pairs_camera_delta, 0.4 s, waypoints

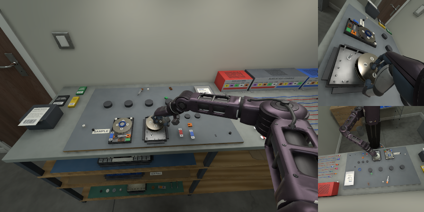R 8 88 631, 0 73 68, -89 -31 33, 18, tips 13 18 91, 14 59 92, 5 37 56, -8 35 50, -18 34 45. Base. Camera 1370, 0 -73 -68

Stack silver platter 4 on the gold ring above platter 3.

position x=-3 y=+1 z=+1 rotation rx=-3.7 ry=-1.6 rz=+1.8 grip=-15 thumb thumb_x=+0 thumb_y=+3 thumb_z=-1 index index_x=+0 index_y=-5 index_z=-2 middle middle_x=+0 middle_y=+0 middle_z=+0 ring ring_x=+0 ring_y=+0 ring_z=+0 little little_x=+0 little_y=+0 little_z=+0 | base forward=+0 left=+0 turn_left=+0.0
